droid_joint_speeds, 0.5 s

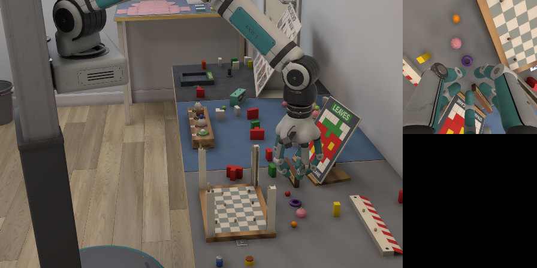R joints 50 58 71 0 52 -133, 485 -506 96, 0 1 -100, 12 99 1, 35, tips 0 -26 147, 24 -8 146, 15 21 147, -15 20 147, -24 -8 146. Torso joints 751. Base. Camera -121 -1567 756, 29 86 -42, 94 -33 -3

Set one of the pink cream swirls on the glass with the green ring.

[0.13, 0.34, -0.52, 0.00, 0.19, -0.11, 0.78, 0.000, 0.000, 0.000, 0.000, 0.000, 0.000, 0.000, 0.000, 0.000, 0.000, 0.000, 0.000, 0.000, 0.000, 0.000, 0.000, 0.000, 0.000, 0.000]
